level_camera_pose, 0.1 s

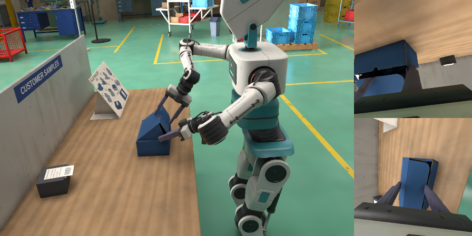R -110 673 1428, -60 80 2, 80 60 -2, 80. L -118 719 1286, -86 44 24, -27 0 -96, 0. Base. Camera 820, -3 43 90, 100 6 0
R472668607440580502580560498080 L471680571414544524473500404000 B500500500

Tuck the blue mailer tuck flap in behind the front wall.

R470670607445584502584555498080 L471681571414545524473500404000
